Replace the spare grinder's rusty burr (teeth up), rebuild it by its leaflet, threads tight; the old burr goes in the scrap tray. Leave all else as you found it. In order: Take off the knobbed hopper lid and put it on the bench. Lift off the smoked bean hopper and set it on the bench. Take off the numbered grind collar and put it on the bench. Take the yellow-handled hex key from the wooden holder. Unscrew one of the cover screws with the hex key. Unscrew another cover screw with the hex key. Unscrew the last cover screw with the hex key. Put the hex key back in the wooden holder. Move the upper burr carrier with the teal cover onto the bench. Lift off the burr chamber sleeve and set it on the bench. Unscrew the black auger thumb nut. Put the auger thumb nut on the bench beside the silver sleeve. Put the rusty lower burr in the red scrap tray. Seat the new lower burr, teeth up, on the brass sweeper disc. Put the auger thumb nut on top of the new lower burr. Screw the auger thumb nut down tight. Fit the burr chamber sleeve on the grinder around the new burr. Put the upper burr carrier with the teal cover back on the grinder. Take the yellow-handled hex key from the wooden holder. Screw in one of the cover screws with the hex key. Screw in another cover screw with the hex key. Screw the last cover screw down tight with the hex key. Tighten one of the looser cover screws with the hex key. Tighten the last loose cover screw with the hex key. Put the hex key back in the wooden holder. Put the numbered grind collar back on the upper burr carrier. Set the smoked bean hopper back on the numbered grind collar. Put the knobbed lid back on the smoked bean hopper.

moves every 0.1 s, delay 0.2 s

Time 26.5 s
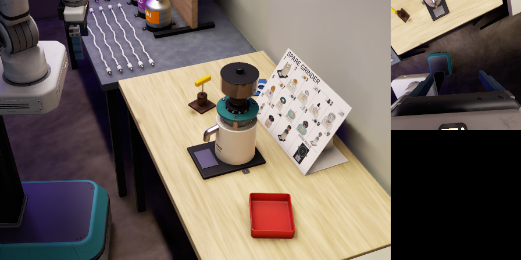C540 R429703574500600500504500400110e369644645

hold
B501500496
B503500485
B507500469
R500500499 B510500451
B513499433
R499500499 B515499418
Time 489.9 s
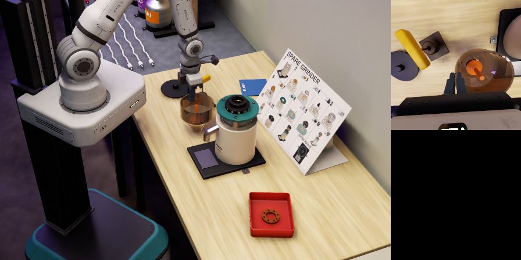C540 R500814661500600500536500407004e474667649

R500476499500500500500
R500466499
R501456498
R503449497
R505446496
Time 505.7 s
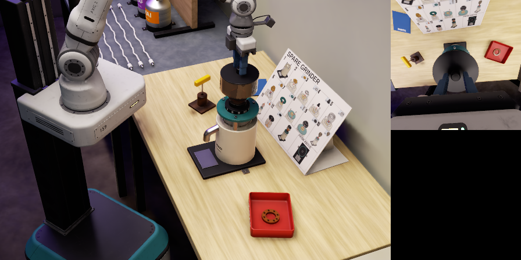C540 R538747614500600500536500407035e453650619

R471466490
R465476487
R470485488
R480490492
R490496497500500501500
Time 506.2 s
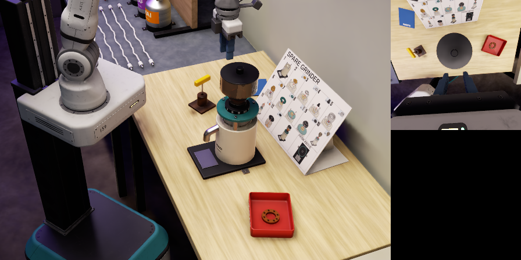C540 R525732610501600500536500407035e439645619

hold
R500500500
hold
hold
hold
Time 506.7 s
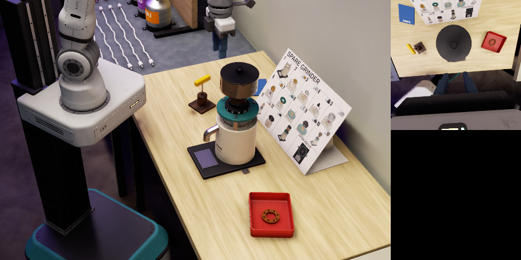C540 R521730608500600500536500407035e433644619

hold
hold
hold
hold
hold
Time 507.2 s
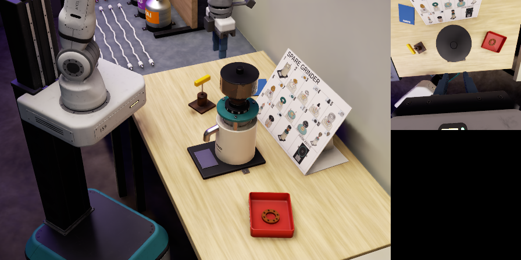C540 R521730608500600500536500407035e434644619

hold
hold
hold
hold
hold
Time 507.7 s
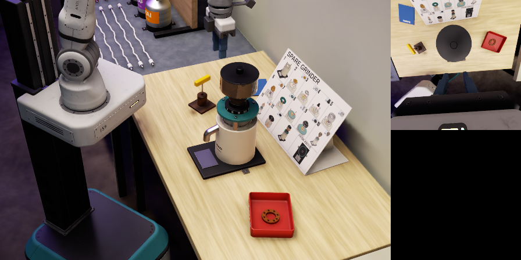C540 R521730608500600500536500407035e434644619

done
